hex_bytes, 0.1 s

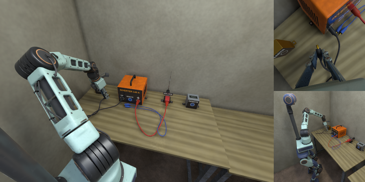R -248 608 751, 17 97 18, 77 -2 -64, 20. Base. Camera 700, -1 60 80, 100 1 0

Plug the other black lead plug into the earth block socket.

7D56CA7F983B7F8719FFF800800800
